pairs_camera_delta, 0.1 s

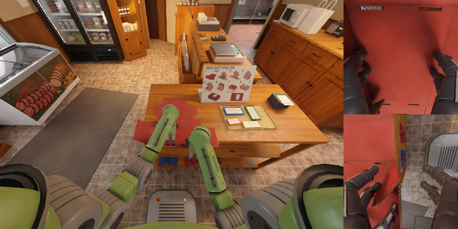R 127 212 720, 1 46 89, -2 89 -46, 80, tips 18 -48 147, 18 48 147, -18 48 147, -18 -49 146. L -6 147 804, 1 62 78, 2 -78 62, 122, tips 18 69 147, 18 -69 146, -18 -69 147, -18 68 147. Base. Head 0 52. Camera 1597, 0 -62 -78

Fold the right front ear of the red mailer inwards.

R: position x=-12 y=+8 z=+0 rotation rx=+0.1 ry=-0.3 rz=-0.2 grip=+1 thumb thumb_x=+0 thumb_y=+0 thumb_z=+0 index index_x=+0 index_y=+0 index_z=+0 middle middle_x=+0 middle_y=+1 middle_z=+0 ring ring_x=+0 ring_y=+0 ring_z=+0 | L: position x=-2 y=+10 z=+10 rotation rx=+0.2 ry=-0.2 rz=-0.1 grip=-15 thumb thumb_x=+0 thumb_y=-2 thumb_z=+1 index index_x=+0 index_y=+12 index_z=+3 middle middle_x=+0 middle_y=+8 middle_z=+3 ring ring_x=+0 ring_y=-1 ring_z=+1 | base forward=+0 left=+0 turn_left=+0.0
